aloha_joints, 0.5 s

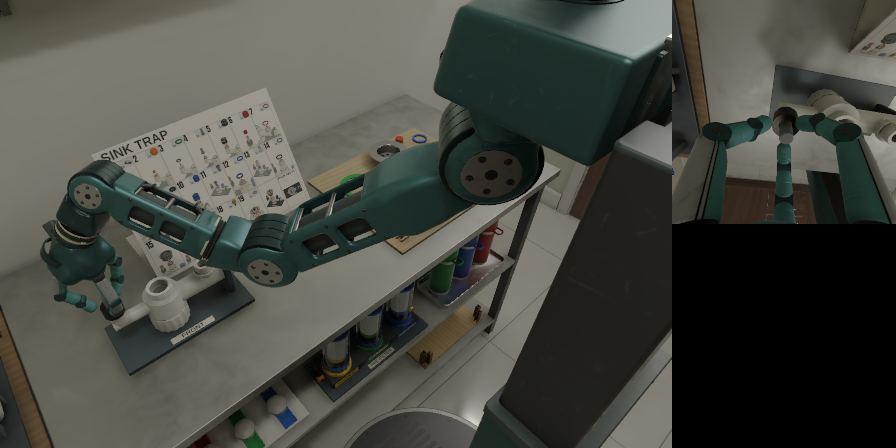R joints -42 47 72 18 -83 155, 487 411 142, -1 -1 -100, -34 -94 1, 34, tips 0 -25 152, 22 13 152, -22 13 153. Torso joints 654. Base. Camera -164 406 783, 58 -45 -68, -62 -78 -2
[-0.731, 0.813, 1.255, 0.312, -1.451, 2.710, 0.23, 0.000, -0.025, 0.152, 0.022, 0.013, 0.152, -0.022, 0.013, 0.153, 0.654, 0.000, 0.000, 0.000]

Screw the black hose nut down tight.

[-0.669, 1.055, 0.726, 0.703, -1.757, 1.675, 0.14, 0.000, -0.020, 0.151, 0.014, 0.008, 0.150, -0.013, 0.008, 0.150, 0.654, 0.000, 0.000, 0.000]
